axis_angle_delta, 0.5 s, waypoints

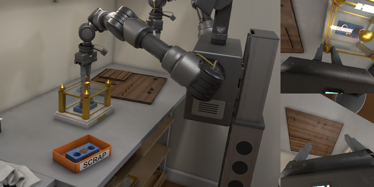R 366 -286 1082, 0 0 -100, -46 89 0, 110. L 609 -8 940, 0 0 -100, 20 98 0, 24. Base. Camera 40 1338 1423, 21 -91 -35, -96 -25 8

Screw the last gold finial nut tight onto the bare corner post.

right position: 0.0 0.0 0.0
left position: 0.0 0.1 0.0; rotation: 0.00 0.00 -1.00 60.8; gripper: 1.6
base: 0.0 0.0 0.0
